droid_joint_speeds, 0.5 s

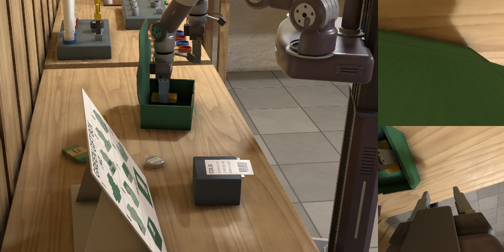R joints 3 39 12 110 0 19 -8, 424 -206 934, -1 0 -100, 11 -99 0, 60. L joints -28 78 -7 72 -1 38 35, 509 -49 842, -1 1 -100, 11 -99 -1, 51. Torso joints 785. Base. Camera 158 1744 1568, 13 -90 -42, -99 -16 2

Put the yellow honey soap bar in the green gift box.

[0.00, 0.00, 0.00, 0.00, 0.00, 0.00, 0.00, 0.36, 0.00, 0.11, 0.02, -0.09, 0.00, -0.03, -0.01, 0.29, 0.000, 0.000, 0.000, 0.000]
